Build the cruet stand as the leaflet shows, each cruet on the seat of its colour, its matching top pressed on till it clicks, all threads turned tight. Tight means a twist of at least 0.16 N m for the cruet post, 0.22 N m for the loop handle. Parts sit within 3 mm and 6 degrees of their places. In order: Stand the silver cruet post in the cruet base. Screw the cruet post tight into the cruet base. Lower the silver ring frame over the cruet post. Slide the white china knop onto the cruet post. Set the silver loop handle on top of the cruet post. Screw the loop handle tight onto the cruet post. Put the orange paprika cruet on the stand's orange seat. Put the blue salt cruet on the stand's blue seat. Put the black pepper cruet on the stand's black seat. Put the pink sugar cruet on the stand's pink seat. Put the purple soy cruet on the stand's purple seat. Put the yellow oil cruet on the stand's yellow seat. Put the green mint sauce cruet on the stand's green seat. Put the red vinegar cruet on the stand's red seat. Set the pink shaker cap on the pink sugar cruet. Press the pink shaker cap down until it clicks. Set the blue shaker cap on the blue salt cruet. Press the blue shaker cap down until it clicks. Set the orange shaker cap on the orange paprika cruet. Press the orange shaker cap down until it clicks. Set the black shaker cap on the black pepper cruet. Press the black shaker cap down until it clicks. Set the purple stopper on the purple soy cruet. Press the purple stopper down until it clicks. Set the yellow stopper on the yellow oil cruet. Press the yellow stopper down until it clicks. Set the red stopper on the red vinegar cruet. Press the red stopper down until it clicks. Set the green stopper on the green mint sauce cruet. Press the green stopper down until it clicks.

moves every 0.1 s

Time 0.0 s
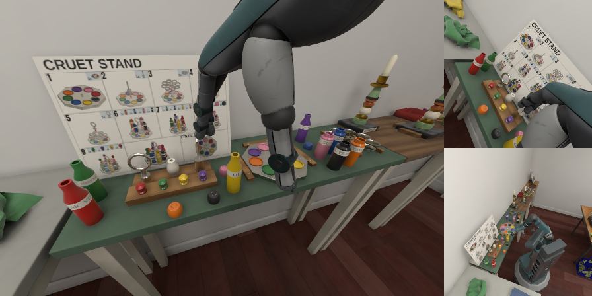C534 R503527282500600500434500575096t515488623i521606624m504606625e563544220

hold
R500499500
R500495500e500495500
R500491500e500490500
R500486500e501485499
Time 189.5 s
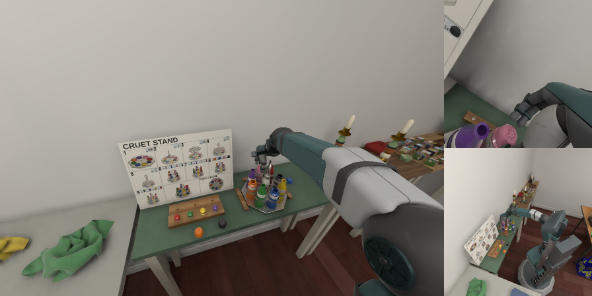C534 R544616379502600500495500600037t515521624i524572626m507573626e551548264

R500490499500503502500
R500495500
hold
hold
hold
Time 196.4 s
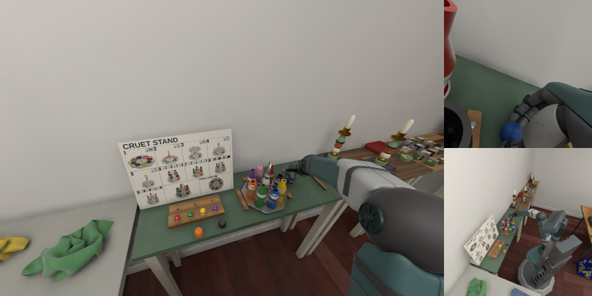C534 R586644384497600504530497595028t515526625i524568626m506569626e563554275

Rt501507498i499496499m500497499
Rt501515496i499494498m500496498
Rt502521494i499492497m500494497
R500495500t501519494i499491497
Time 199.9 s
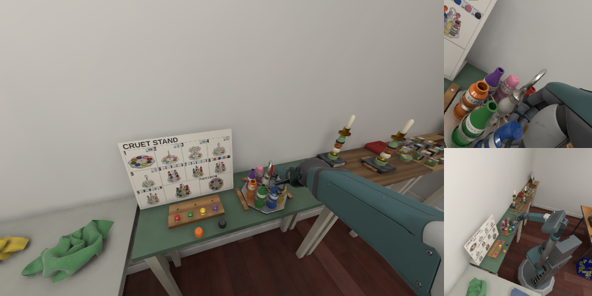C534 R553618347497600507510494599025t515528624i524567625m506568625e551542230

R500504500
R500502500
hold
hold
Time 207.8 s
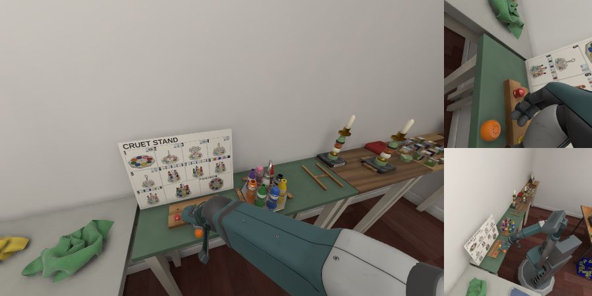C534 R479634320517596524412503547040t515519625i524574625m506574625e549542236

R494512496
hold
hold
hold
R500507499
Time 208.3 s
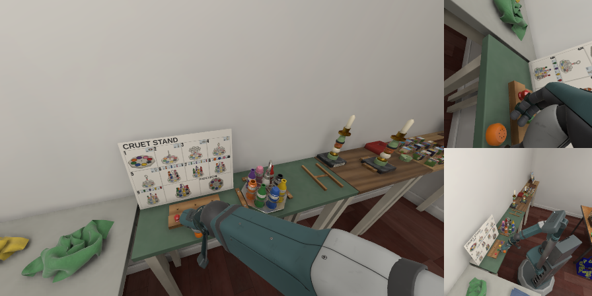C534 R478636319516596525411503546040t515519625i524574625m506574625e548542237

R500514499
R500517500
R500516500
R500510500
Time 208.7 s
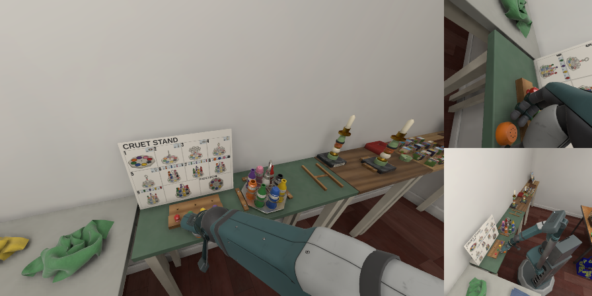C534 R478642319516596525411503546040t515519625i524574625m506574625e546543240

R500503500
hold
hold
Rt500507500i500495500m500495500
hold
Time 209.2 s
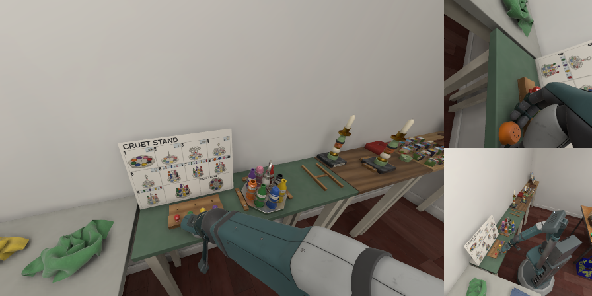C534 R478643319516596525411503546035t515522625i524572626m506572626e545543240

Rt500507500i500495500m500494500
Rt500506500i500494500m500494500
Rt500506500i500495500m500494500
Rt500500499i500497500m500500499
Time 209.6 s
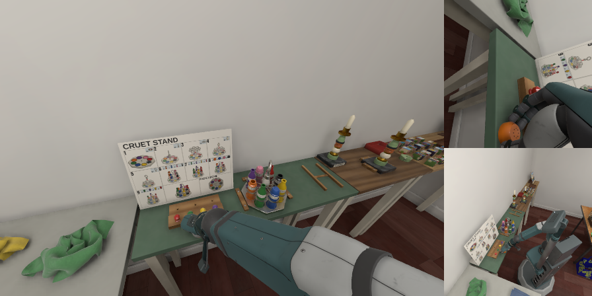C534 R478643319516596525411503546027t515525625i524567626m507567626e545543240

Rt501508498i499498499m500497498
Rt501515495i499495498m500494497
R500499500t502520494i499492497m499491497
R502491501
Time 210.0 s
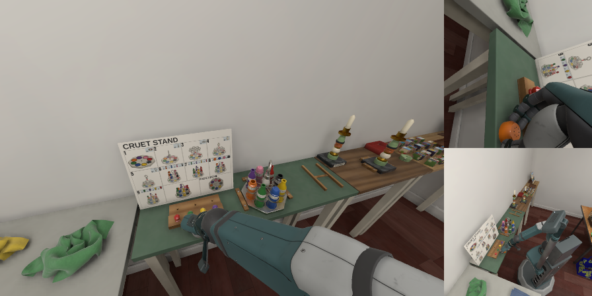C534 R478643319516596525411503546025t515528624i524568625m506567625e545543240

R504481504500501500500t501517496
R512473510500504500500
R520470517499507500500
R528469524500509500500
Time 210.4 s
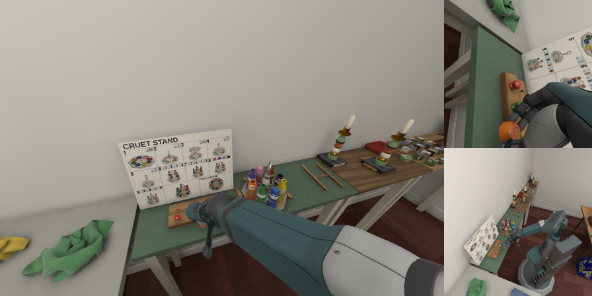C534 R484631324518596523415503552024t515528624i524567625m506567625e549542236

R533469527500510500500
R537470529500511500500
R538472530500512500500
R540474531500512500500
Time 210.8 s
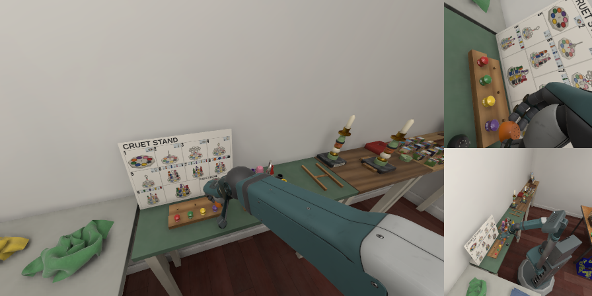C534 R499619336521596520425503566024t515528625i524567625m506567625e551542234

R542476531500512499500
R543479531500512499500
R544483531500512499500
R545488531501512499500
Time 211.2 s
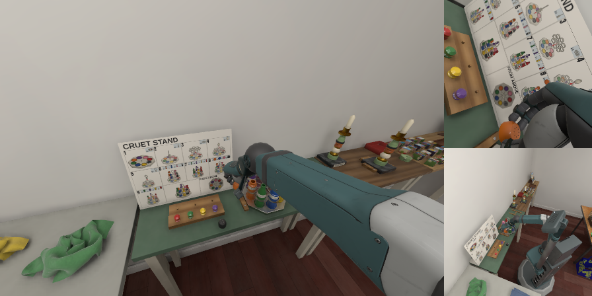C534 R516610348524596515437503578024t515528625i524567625m506567625e550542236

R545493531501511500500
R539502526501509499500
R531510520500507499500
R521515513500505500500
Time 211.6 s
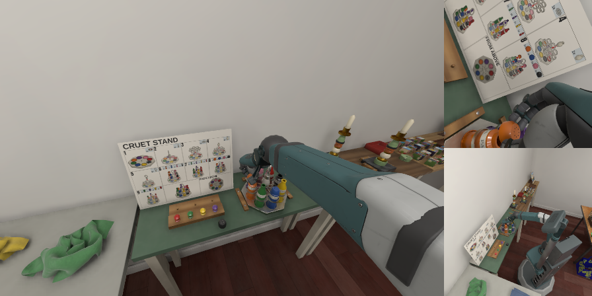C534 R530612358526596512447503585024t515528625i524567625m506567625e550543242

R512516507
R505511502
hold
hold
R501500500500500500500
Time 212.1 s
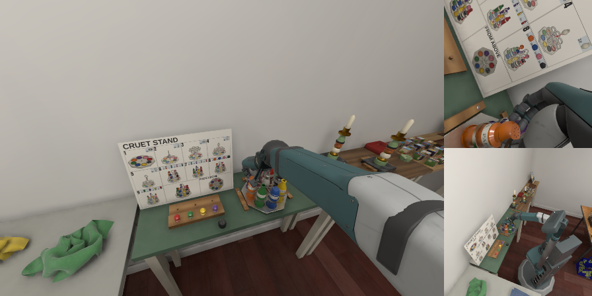C534 R532615359527596512448503586024t515528625i524567625m506567625e550543244

hold
hold
R500501500502499499500
R500502499503497498500
R500501499503498499500
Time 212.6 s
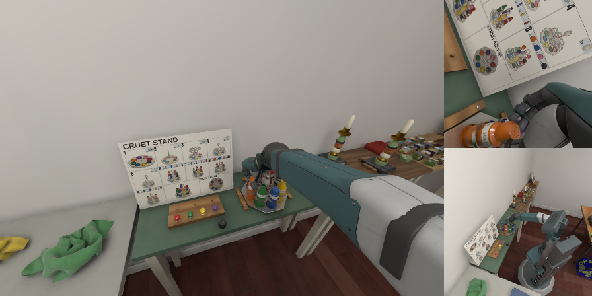C534 R532616359528595516446502584024t515528625i524567625m506567625e550543244

hold
R500500500500500500500
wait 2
R501501500
R501502500
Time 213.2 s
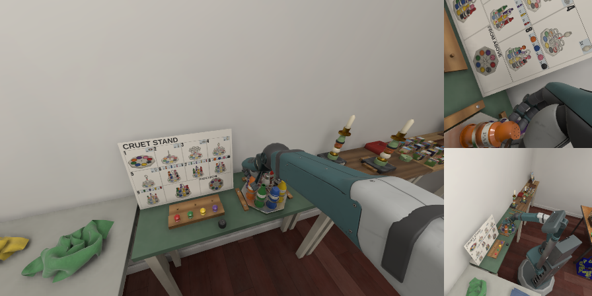C534 R532616359528595516446501584024t515528625i524567625m506567625e550543243

R500503500i498491498m501492498
R500504500
R500505500
R500504500
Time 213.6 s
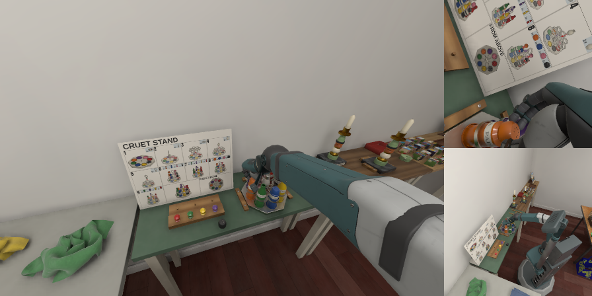C534 R532618359528595516446501584024t515528625i524568625m507567626e550543244

R500502500
hold
R500500500
hold
Rt501513497i499493499m500494498
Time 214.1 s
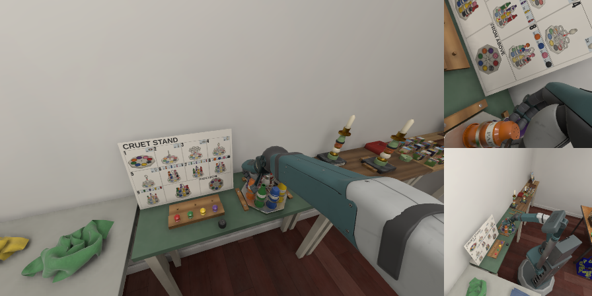C534 R532618359528595516446501584024t515528625i524568625m507567626e550543244

Rt500504499i500498499m500498499
Rt500499500i500501500m500501500
Rt500497500i500503500m500503500
Rt500495500i500505500m500505500
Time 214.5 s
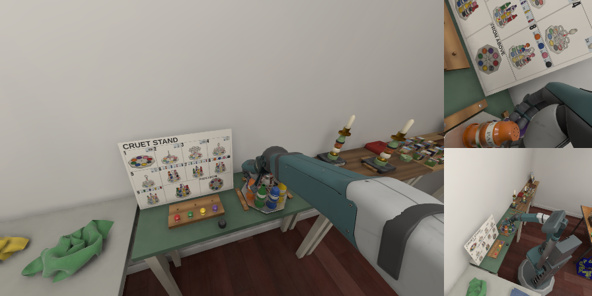C534 R532618359528595516446501584029t515525625i524570626m507569626e550543244

Rt500494500i500506500m500505500
Rt500496500i500502500m500503500
hold
Rm500499500
R501497500501502502500
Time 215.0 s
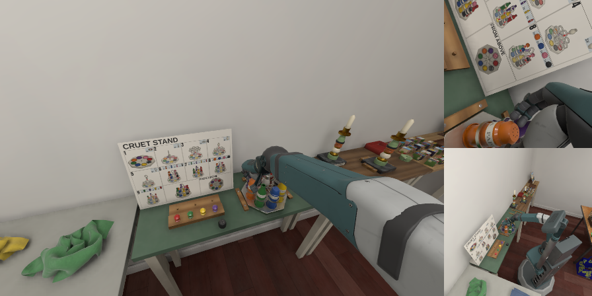C534 R532618359528595516446501584037t515521625i524573626m507573626e550543244

R501494501501504504500
R501494501501506505500
R501496501502507506500
R501496501502508507500
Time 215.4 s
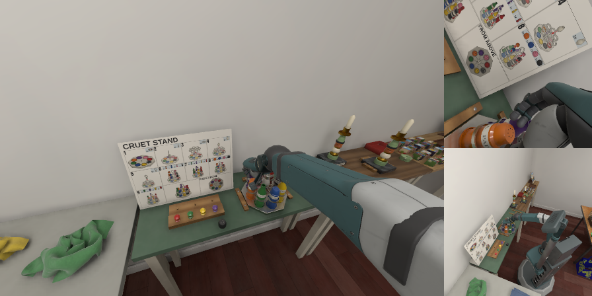C534 R532616359522596516454496589037t515521625i524573626m507572626e550543242

R501495500502508507500
R501496501502507507500
R502496500502507506500
R502496501502507506500
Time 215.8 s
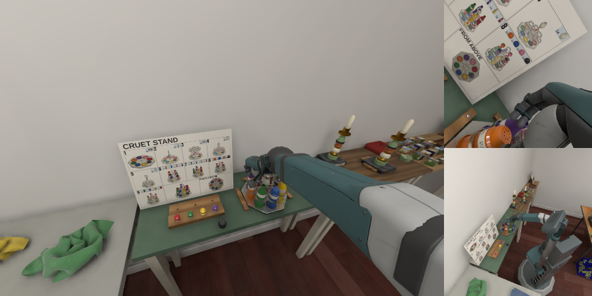C534 R533615359515597517465489593037t515521625i524573626m507572626e550543241

R501497501501506506500
hold
R501499500500501501500
hold
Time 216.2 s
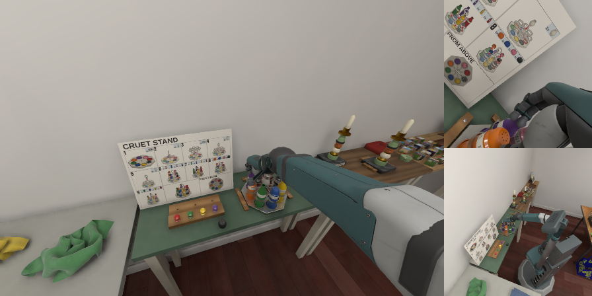C534 R533614360510598517471487595037t515521625i524573626m507572626e550542240

hold
R500500500t500506500i500494500m500494500
hold
Rt500506500i500494500m499494500
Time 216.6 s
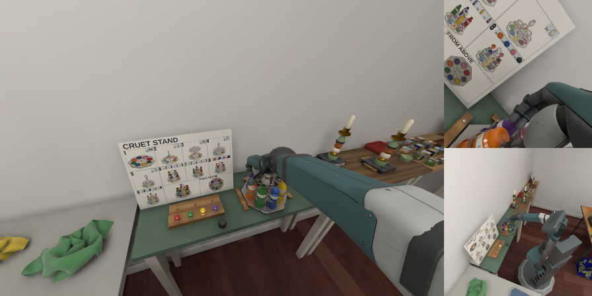C534 R533614360510598517471487595027t515526625i524568626m507567626e550542240

Rt500505500i500494500m499494500
Rt500505500i500494500m500494500
Rt500505500i500494500m500494500
Rt500505500i500494500m500494500
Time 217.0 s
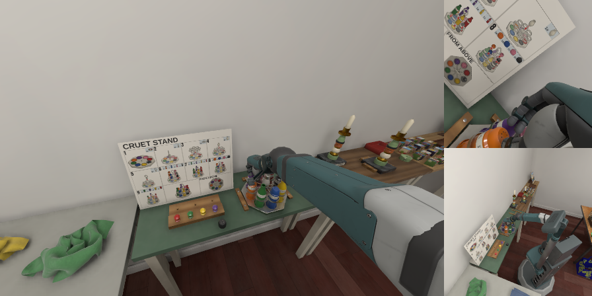C534 R533614360510598517471487595015t515531625i524561626m506560626e550542240

Rt500505500i500494500m500494500
Rt500505500i500494500m500494500
Rt500506499i500494499m500494499
Rt500506499i500494499m500495499
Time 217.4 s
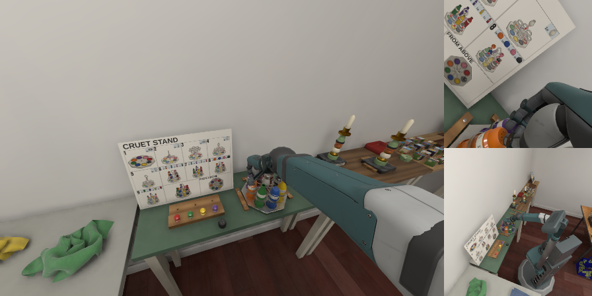C534 R533614360510598517471487595001t515537624i524554625m506553626e550542240

Rt500505500
Rt500504500m500498500
R500502500t500504500
R500505499t500503499i499498500m500497499
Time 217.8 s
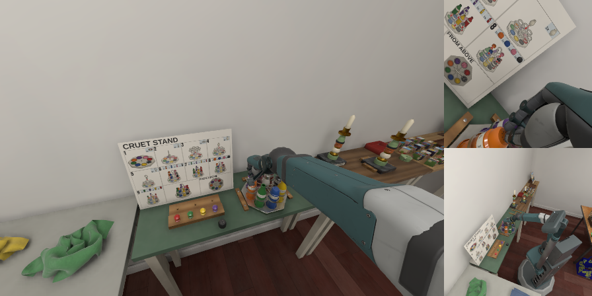C534 R533614360510598517471487595000t515541625i524551625m506551626e550542240

R500507499t501506498i499496499m500496498
R501509499t500503499i499497500m500497499
R501514500500500500500t501506498i499496499m499497498
R501517499t501505498
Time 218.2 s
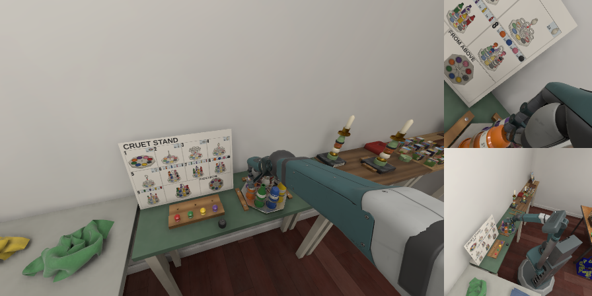C534 R533616360510598518471485594000t514545623i524551626m506551626e550543241

R501521499i499497498
R501523501
R501524501
hold
Ri498495499
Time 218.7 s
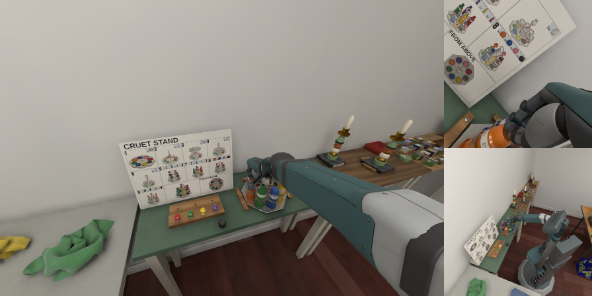C534 R533616360510597520471484594000t514545622i525552625m506552625e550543241

hold
R502522501
R502515502
R501507503
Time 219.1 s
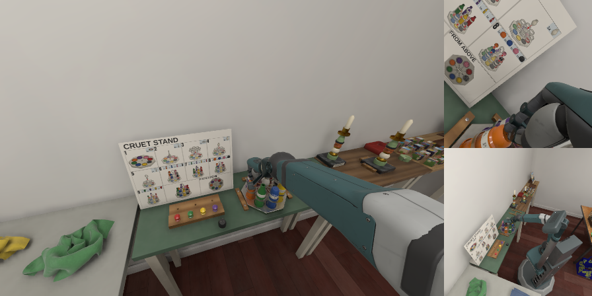C534 R533616360510598520471484594000t513545622i524551626m506552625e550543240

R501499503
R501492502
R500491501
R500495500
